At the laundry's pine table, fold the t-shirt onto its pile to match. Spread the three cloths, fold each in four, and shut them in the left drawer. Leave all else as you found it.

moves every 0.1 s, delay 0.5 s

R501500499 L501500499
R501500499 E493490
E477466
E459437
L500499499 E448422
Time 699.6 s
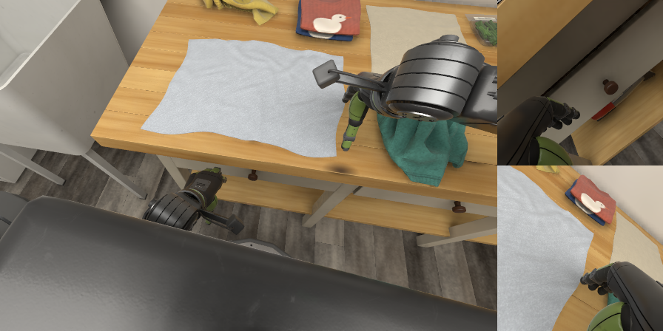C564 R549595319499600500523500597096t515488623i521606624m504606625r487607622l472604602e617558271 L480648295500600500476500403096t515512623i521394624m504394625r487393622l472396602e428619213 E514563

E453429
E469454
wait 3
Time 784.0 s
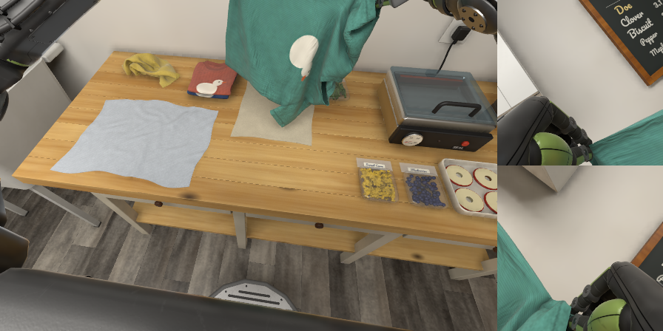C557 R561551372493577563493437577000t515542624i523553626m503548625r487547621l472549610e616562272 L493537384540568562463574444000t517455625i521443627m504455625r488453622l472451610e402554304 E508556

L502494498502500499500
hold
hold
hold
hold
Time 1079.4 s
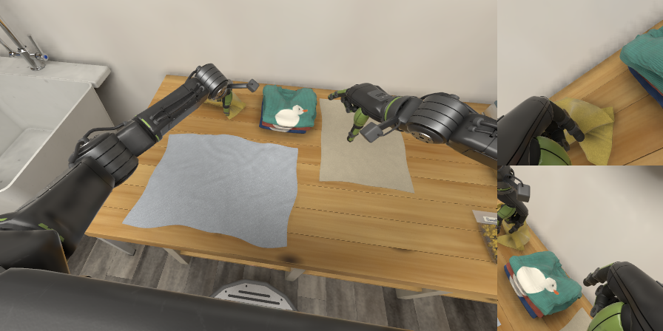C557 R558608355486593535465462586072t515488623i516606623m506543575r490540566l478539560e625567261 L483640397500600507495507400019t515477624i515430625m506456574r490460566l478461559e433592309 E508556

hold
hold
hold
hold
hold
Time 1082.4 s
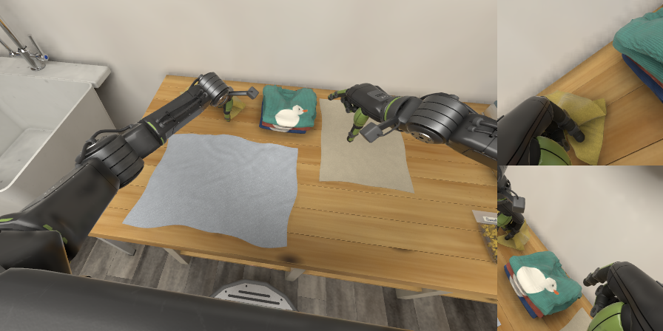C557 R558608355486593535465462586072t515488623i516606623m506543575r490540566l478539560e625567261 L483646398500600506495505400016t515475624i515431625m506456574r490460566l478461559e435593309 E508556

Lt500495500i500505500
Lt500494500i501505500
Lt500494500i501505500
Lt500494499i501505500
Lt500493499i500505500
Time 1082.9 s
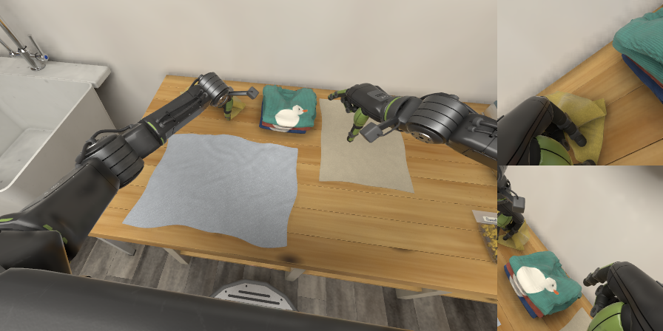C557 R558608355486593535465462586072t515488623i516606623m506543575r490540566l478539560e624567261 L483646398500600506495505400008t515470625i516438625m506456574r490460566l478461559e435593309 E508556

Lt500494500i500505500
Li501506499
Lt500494500i501506498
Lt500494499
Lt502482493i503518493m500500498r500500498l501500499
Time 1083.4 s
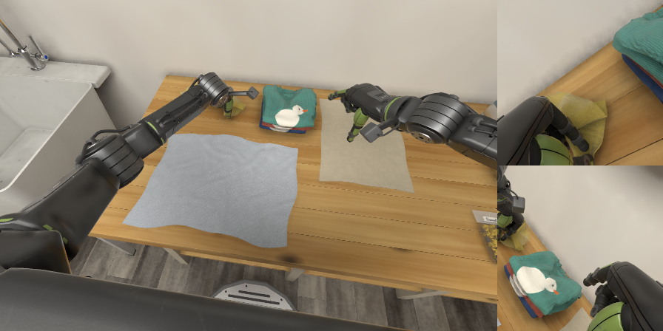C557 R558608355486593535465462586072t515488623i516606623m506543575r490540566l478539560e624567261 L483646398500600506495506400000t515461624i516446626m506456574r490460566l478461559e435593309 E508556

Lt504465482i507534481m500500497r500500497l501500497
Lt506455472i510544469m500500497r500500497
Lm500500497r500500497l501500497
Lm500500497r500500497
Lt511459474m500500497r500500497l500500498
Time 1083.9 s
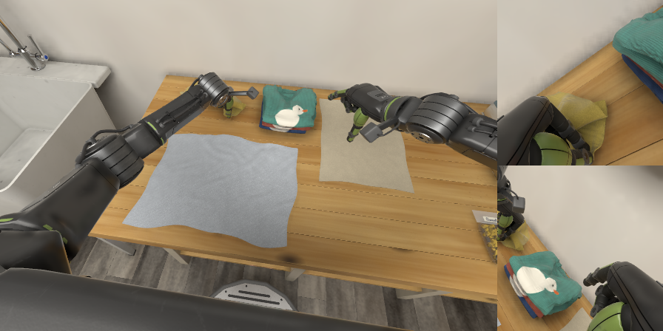C557 R558608355485593535465462586072t515488623i516606623m506543575r490540566l478539560e624567261 L483646398500600506495506400000t515457625i517448626m506456574r490460566l479461559e435593309 E508556

Lt512469481i506523481m500500497r500500497l500500498
Li505521483m500500497r500500497l500500498
Lm500500497r500499497l500499498
Li505522482m500500498l500499498
L499496498i506523481
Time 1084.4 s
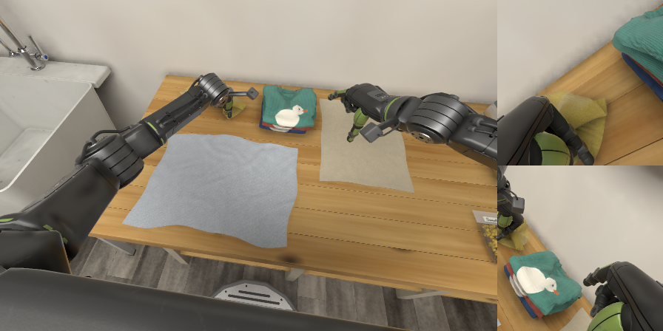C557 R558608355485593535465462586072t515488623i516606623m506543575r490540566l478539560e625567261 L483646398500600506495505400000t508444619i520467617m506454569r490460561l479460555e435593308 E508556

L499494498r499499499l500499499
L499490497501500499500l500499499
L499485496502500499500i504515487m500502499r500499499
L497482495503500500500i503514488r500498499
L496481495503500500500t512474483m500502499
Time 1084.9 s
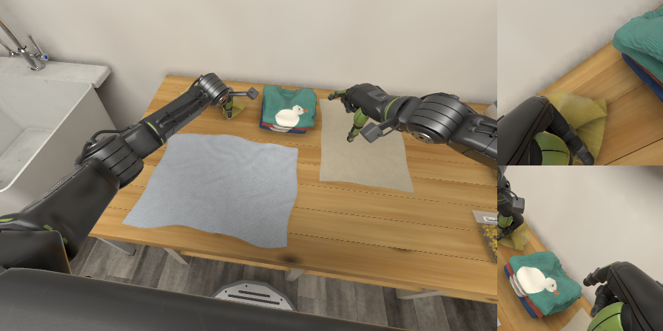C557 R558608355486593535465462586072t515488623i516606623m506543575r490540566l478539560e625567261 L483646397500600506495506400000t507443619i520467618m506451568r490459557l479459552e434593308 E508556

L497480495504501500500t507517507i496477511m501504502r500500503l501501503
L496480495504502500500t506518507i497476512m501505503r500502506l501502505
L496480494505503500500t505517506m500505503r500502507l501502506
L495480494505503499500t506498498i501498501m500503500r500501502l500500502
L495480494505503499500t505503500i500494502m500500497r500500497l500499498
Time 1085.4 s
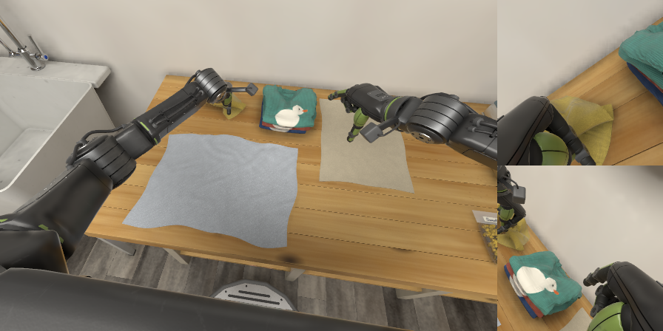C557 R558608355485593535465462586072t515488623i516606623m506543575r490540566l478539560e625567261 L483639396500600509495509401000t508439617i521473614m506450568r490457556l478458551e431593308 E508556

L495480494506503499500t504505501i500492503m500500497r500500497
L495482495505503500500m500500498r500499498
L496485495504502500500m500501499r500499500
L497488496503502500500i501493503l500500501
L497492497502501499500m500501500r500500501e494496500
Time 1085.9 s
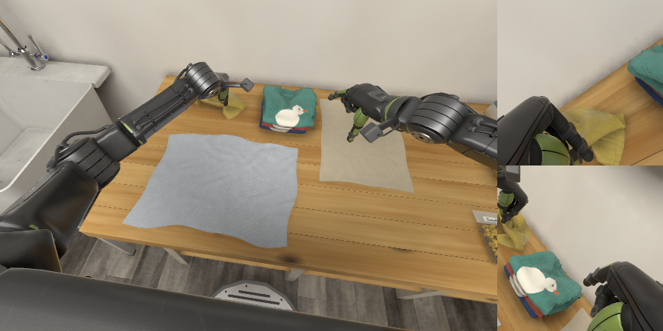C557 R558608355485593535465462586072t515488623i516606623m506543575r490540566l478539560e625567261 L481629394502598517491517402000t509448620i520460621m506455571r490459562l479460556e424592306 E508556

L498495499
L499497499501501500500t503504501i501494503
L500499499
L500499499500500500500t502504501i501495502
Li501496502
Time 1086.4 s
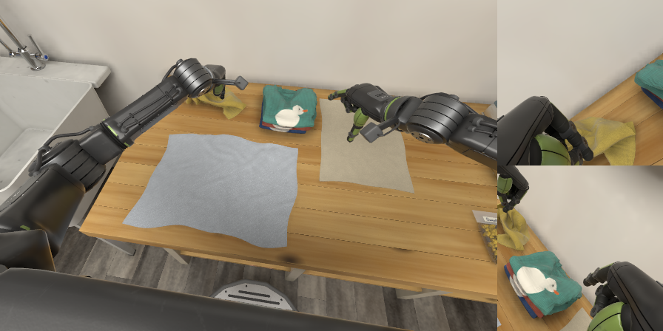C557 R558608355486593535465462586072t515488623i516606623m506543575r490540566l478539560e625567261 L479622392503597525487525404000t509450620i520458622m506456568r490458560l478459554e418592304 E508556

L500500500t502506502i501494502m500500501r500500501
L501501501499500500500t502515503i500485504m500500503r500500502l501501502
L502503502498500500500t502523502i499477504m500500505r500501505l501501504
L503505504497500501500t502521502i498479502m500500505
L505507506496500501500i497487500l500500502
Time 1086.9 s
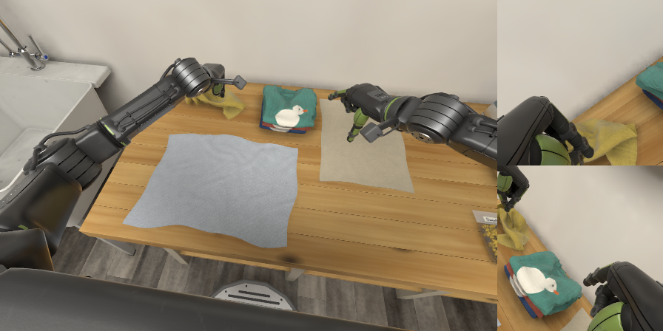C557 R558608355486593535465462586072t515488623i516606623m506543575r490540566l478539560e625567261 L479621392504597526486526404000t509452619i521456624m506456568r490459560l478459555e417591304 E508556

L506508507496500500500t501505501i497495499r500500501l500500501
L506509507496500500500t501501501
L504509506496500501500t502500501
L504509506495500501500i499500499
L504510505495500500500
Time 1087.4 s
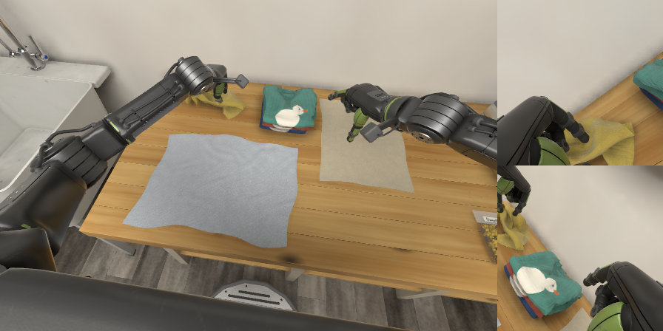C557 R558608355486593535465462586072t515488623i516606623m506543575r490540566l478539560e625567261 L480623394503598522486522403016t512475623i520431628m506456573r490460565l479461559e419591305 E508556

L503510504496500500500i499500499
L502510503496500501500t501499500
L501510502496500501500i498500499
L500511501497500500500i499500500
L499511501
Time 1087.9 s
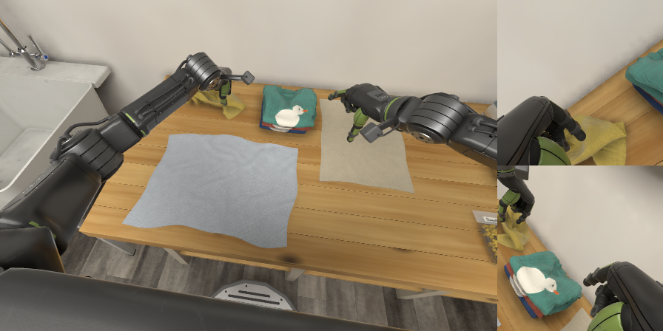C557 R558608355486593535465462586072t515488623i516606623m506543575r490540566l478539560e625567261 L483629398502599513486513402020t514478624i517429626m506456574r490460566l479461559e426589309 E508556

L499511500499500500500
L500512500
L499512500499500500500
L499512500
L500512500
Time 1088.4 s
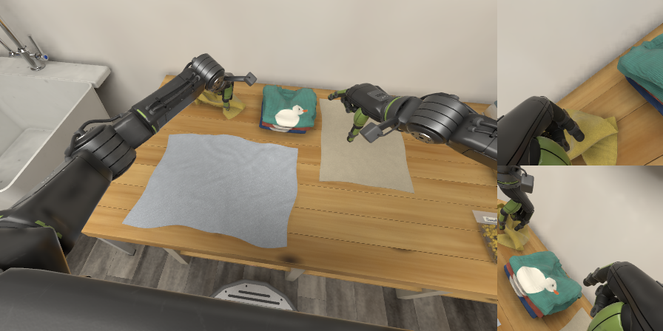C557 R558608355486593535465462586072t515488623i516606623m506543575r490540566l478539560e624567261 L484635399501600506486506401019t514477624i515429625m506456574r490460566l479461559e432589310 E508556

L500511500499500500500
L499510499
L499507499
L499505499
L499503499
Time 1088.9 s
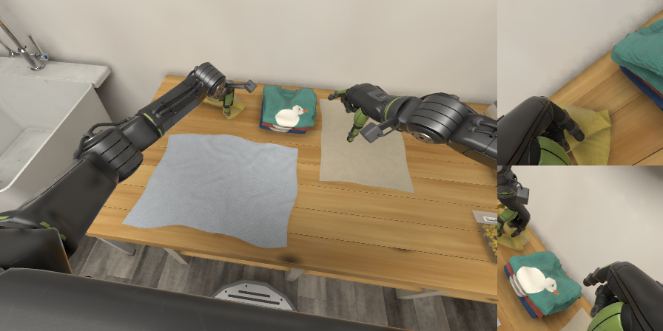C557 R558608355486593535465462586072t515488623i516606623m506543575r490540566l478539560e625567261 L484642400501600505486505401019t514477624i515429626m506456574r490460566l479461559e435590310 E508556

hold
Lt501500501i500501500
hold
L498503498
Lt502499500
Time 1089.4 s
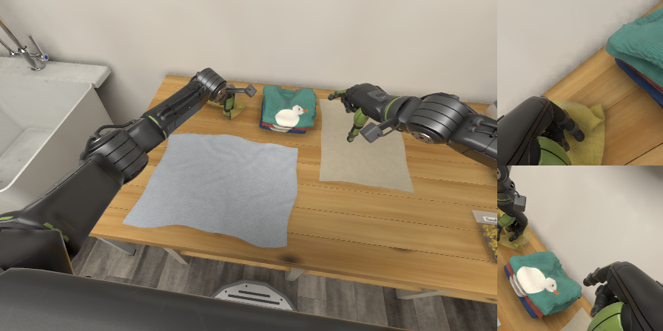C557 R558608355486593535465462586072t515488623i516606623m506543575r490540566l478539560e625567261 L484646401501600504486504401019t514477624i515429626m506456574r490460566l479461559e437591310 E508556

Lt502499500
hold
hold
hold
Lt502499500
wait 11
Lt503499500
hold
hold
L499501499t501493499i501508499
L499498498t502477493i503524492m500500498r500500498l500500498
L499493499t503462484i506537483m500500497r500500497
L499488499t504466484i506531483m500500497l501500497
L499487498t498513505i497486506m500500502r500500502l500500502
L499490497m500500502r500500502l500500502
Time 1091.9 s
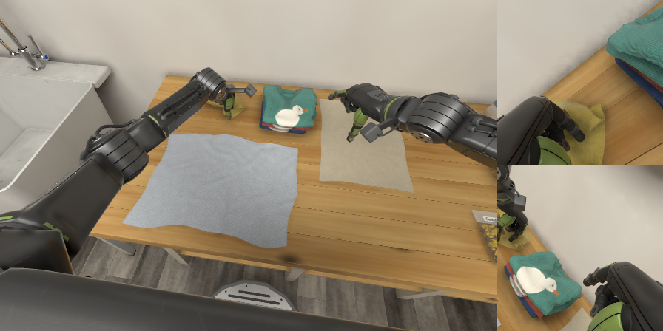C557 R558608355486593535465462586072t515488623i516606623m506543575r490540566l478539560e625567261 L484646401501600504485504401018t516476624i515430626m506456574r490460566l479461559e438591311 E508556

L498494495i498487504m500500502r500500502
L498498492m500500501l500500501
L498501493
hold
hold
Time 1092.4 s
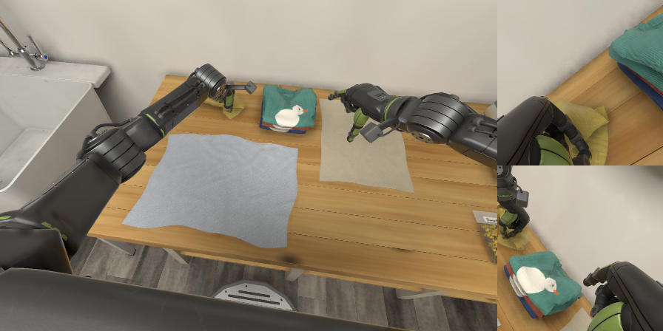C557 R558608355485593535465462586072t515488623i516606623m506543575r490540566l478539560e625567261 L484643400501600504486504401000t516459621i517448621m506456572r490460564l479461557e436590310 E508556

hold
hold
hold
hold
hold
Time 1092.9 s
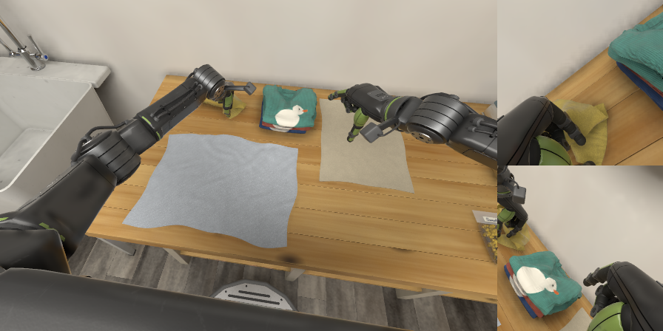C557 R558608355486593535465462586072t515488623i516606623m506543575r490540566l478539560e625567261 L484642398501600504486504401011t515472625i515435625m506456574r490460566l478461560e434591309 E508556

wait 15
L499500499
L499501499
L500503499
L501504500
L501506500
L501506500
L500506499
L500504500500499500500
L500503500
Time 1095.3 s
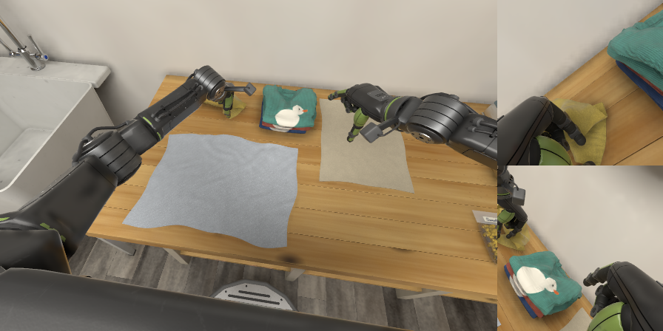C557 R558608355486593535465462586072t515488623i516606623m506543575r490540566l478539560e625567261 L484643398501600504486504401011t515472625i515435625m506456574r490460566l478461560e434592309 E508556

L500504499
hold
hold
Lt502499500
hold
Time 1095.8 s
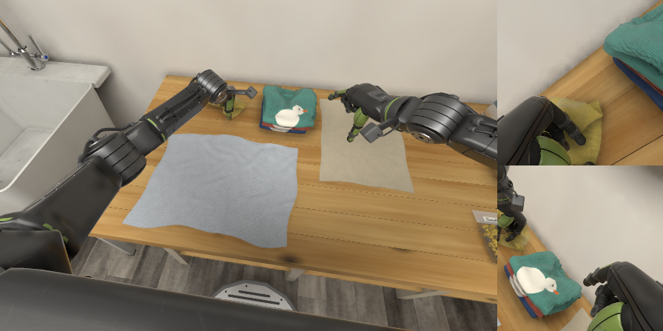C557 R558608355486593535465462586072t515488623i516606623m506543575r490540566l478539560e625567261 L485646399501600504486504401012t514472625i515435625m506456574r490460566l478461560e436592309 E508556

hold
Lt502493500i500505500
L499504499t501494500
Lt501493500i500505500
Lt501492499i501505500
Lt501492499i501505500
Lt501492499i501506500
Li501505500
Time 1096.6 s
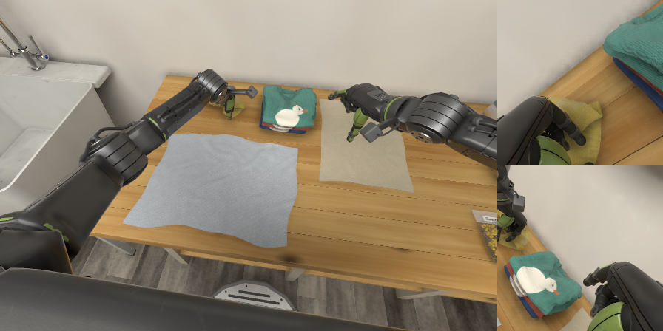C557 R558608356486593535465462586072t515488623i516606623m506543575r490540566l478539560e624567261 L485646399501600503486503401011t514472625i515436625m506456574r490460566l478461560e437592310 E508556

Lt501494499i501506499
Lt501494500i501506499
Li500505499
Lt500494500
Lt500492499
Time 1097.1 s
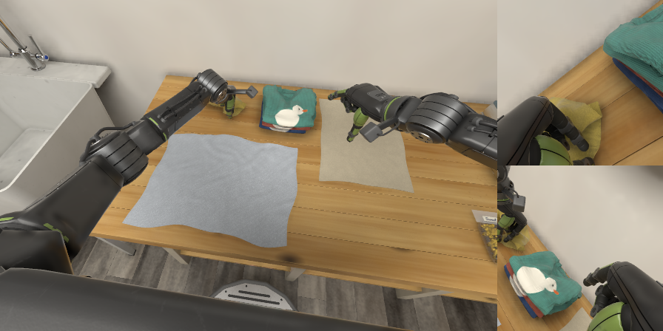C557 R558608356485593535465462586072t515488623i516606623m506543575r490540566l478539560e624567262 L485646399501600503486503401000t514466625i516445626m506456574r490460566l478461560e437592310 E508556

hold
Lt501493497i501505498
Lt502487495i502511496m500500498r500500498l501500498
Lt502481493i503516493m500500497r500500497l501500497
Lt502480493i503516493m500500497
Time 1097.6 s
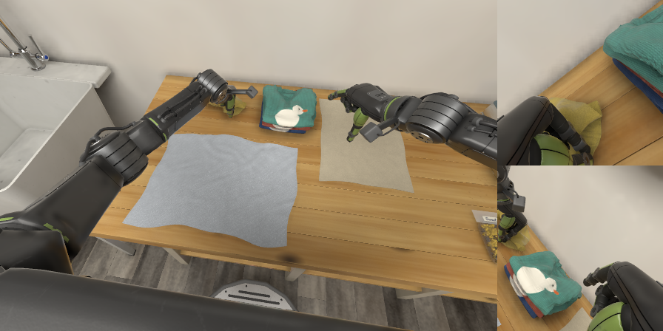C557 R558608356485593535465462586072t515488623i516606623m506543575r490540566l478539560e624567261 L485646399501600504486504401000t514461626i517450625m506456574r490460566l478461560e437592310 E508556

Lm500500497r500500497l501500497
Li503515493m500500497r499500497
Lm500500497l500500498
Lm500500497r500500497l500500498
Lm500500497l500500498
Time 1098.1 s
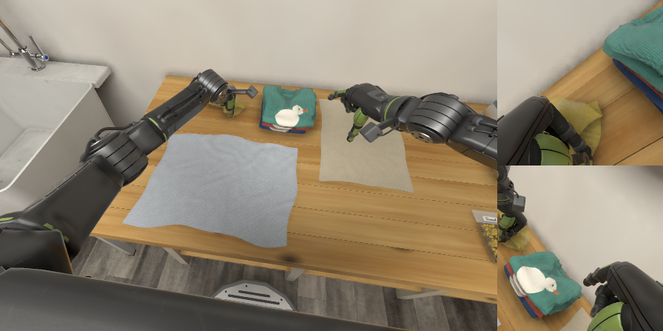C557 R558608356485593535465462586072t515488623i516606623m506543575r490540566l478539560e624567261 L485646399501600504486504401000t514461625i517452625m506456572r491460564l479461558e437592310 E508556

Lm500500497r500499497l500499498
Lm500500497l500499498
Lm500500497
Lm500499498r500499499l500499499
hold
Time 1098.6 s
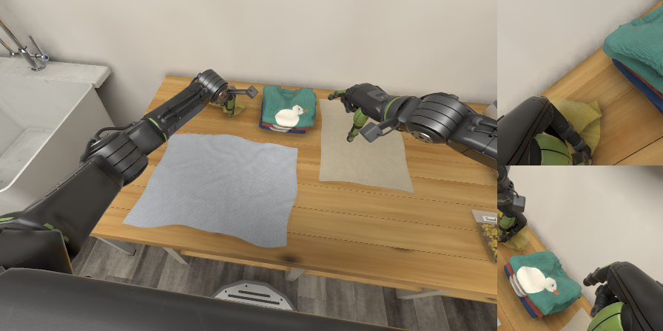C557 R558608356485593535465462586072t515488623i516606623m506543575r490540566l478539560e624567261 L485646399501600504486504401000t514460625i517452625m506456568r490460560l479461554e437592310 E508556

Lr500498499l500499499
hold
hold
Lr499499500
hold
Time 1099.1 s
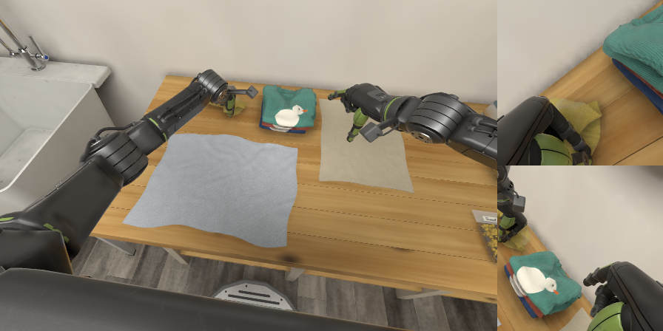C557 R558608356485593535465462586072t515488623i516606623m506543575r490540566l478539560e624567261 L485646399501600504486504401000t514460625i517452625m506455563r490458556l478459551e437592310 E508556

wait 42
L497504499499500501500
L498504499497500501500
L498504500495500501500
L497504500494500501500
L497503500493500501500
L498503500492500501500
L498503498494500501500
L497503496496500501500
L497503493
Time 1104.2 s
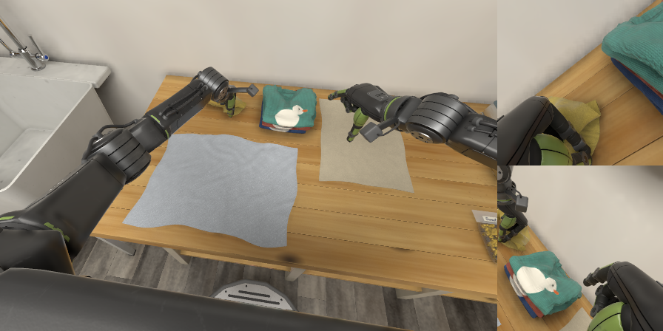C557 R558608356485593535465462586072t515488623i516606623m506543575r490540566l478539560e624567261 L485646399500600500486500401000t513460625i517452625m506455563r490457556l478458551e439591311 E508556

L496503490
L495503487
L494502484
L495502484
L495502486
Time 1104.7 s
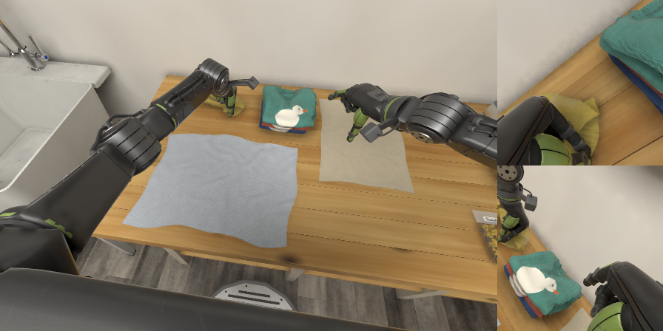C557 R558608355485593535465462586072t515488623i516606623m506543575r490540566l478539560e624567261 L485646399499599489486489402000t513460625i517452625m506455563r490457556l478458551e445586313 E508556

L496502489
L497502491
hold
hold
hold
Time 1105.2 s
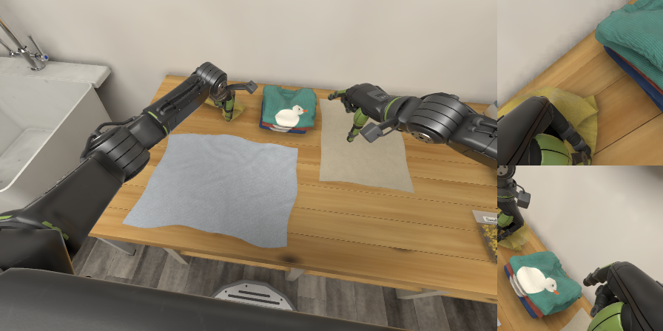C557 R558608355485593535465462586072t515488623i516606623m506543575r490540566l478539560e625567261 L484646394499599489486489402000t512460625i517452625m506455563r490457556l478458551e438590311 E508556

hold
hold
hold
hold
hold
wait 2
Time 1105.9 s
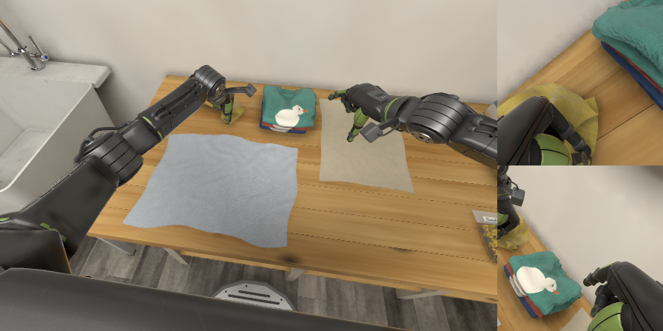C557 R558608355485593535465462586072t515488623i516606623m506543575r490540566l478539560e624567261 L483646391499599489486489402000t512460625i517452625m506455563r490457556l478458551e435592309 E508556

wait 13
L498501497t504483494i503514494
L498499497500499500500t503494497i500503498m500501504r500501502l500500502
L498497498501499500500t503508499i499488501m500501508r500501505l501502507
L499495499502498500500t502514499i498479501m500499508r500502505l501502505
L500493500502498500500i498483500m500500504l500501503
L500493501502498500500i499491500m500500502r500500502l500500502
L499494503503497500500m500500502r500500502
L499495504503497500500m500500502r500500502
L500497504502497499500r500500502l501500502
L500497505502498499500m500501501r500500502
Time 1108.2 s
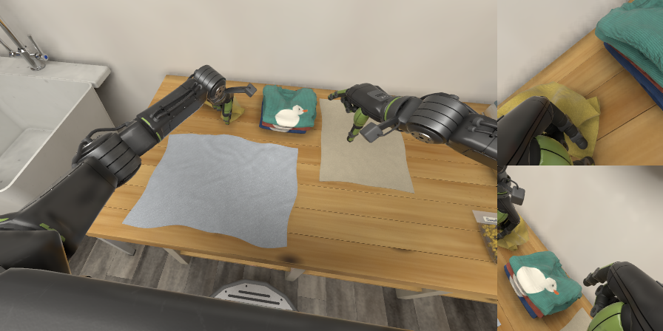C557 R558608355486593535465462586072t515488623i516606623m506543575r490540566l478539560e625567261 L483645390499600490488490401008t515469624i516437626m506455571r490458561l478460556e434592309 E508556

L500498504502498500500
Lr500501501l500501501
L499499500m500500501
Lr500501501
hold
